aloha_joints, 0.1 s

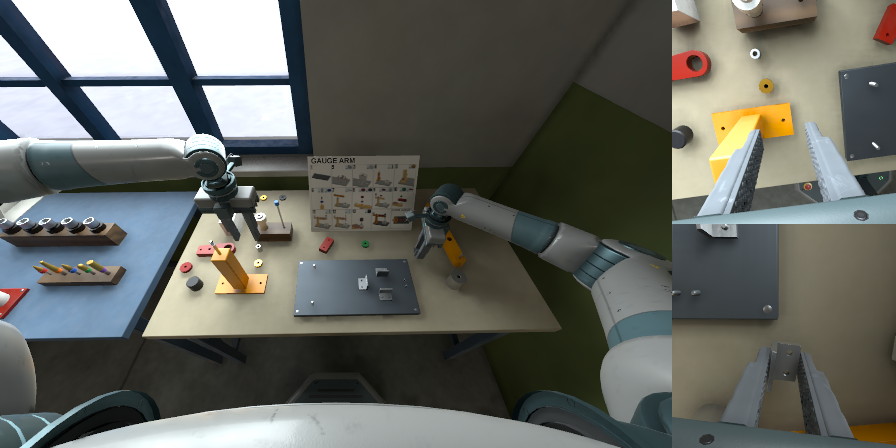R joints 55 47 -72 99 -115 84 -34, 579 -304 49, 0 -1 -100, 99 -12 0, 30. L joints 93 51 -103 120 86 -80 -110, 520 257 221, 0 0 -100, 2 -100 0, 46. Torso joints 824. Base. Head 0 50. Camera 133 0 736, 64 0 -77, 0 -100 0
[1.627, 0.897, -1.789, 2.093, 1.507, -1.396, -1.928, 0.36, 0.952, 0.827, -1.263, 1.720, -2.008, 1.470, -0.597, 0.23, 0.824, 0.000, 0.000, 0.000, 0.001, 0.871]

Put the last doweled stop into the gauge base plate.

[1.627, 0.897, -1.789, 2.093, 1.506, -1.396, -1.928, 0.36, 0.887, 0.833, -1.204, 1.850, -2.045, 1.535, -0.045, 0.00, 0.824, 0.000, 0.000, 0.000, 0.000, 0.871]
